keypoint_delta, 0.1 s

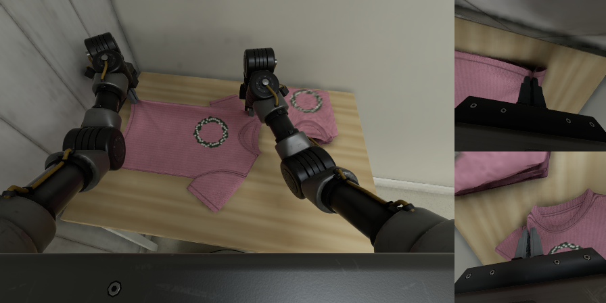R 85 565 517, 1 100 9, -14 9 -99, 4. L -340 566 578, 1 100 9, 14 -9 99, 3. Base. Head 0 58. Camera 626, 0 85 53, 100 0 0

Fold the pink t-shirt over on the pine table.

R500498499499501496500500505 L500498500499501496500500505 B500500500
